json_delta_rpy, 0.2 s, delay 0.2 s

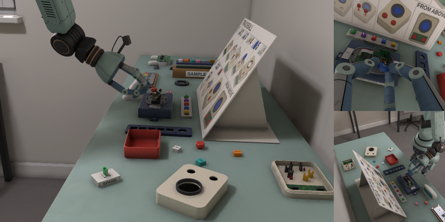R 447 230 81, 81 -24 -54, -39 -90 -18, 10, tips 0 -28 147, 5 3 145, -5 3 145. Base. Camera 271 -725 375, 24 91 -35, 97 -24 2

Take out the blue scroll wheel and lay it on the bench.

{"arm": {"position": {"x": -9.7, "y": -0.2, "z": -3.2}, "rotation": {"roll": 9.2, "pitch": 1.8, "yaw": -16.9}, "grip": 0.00, "index": {"index_x": 0.6, "index_y": 0.9, "index_z": 0.5}, "middle": {"middle_x": -1.1, "middle_y": -0.2, "middle_z": 0.5}}}
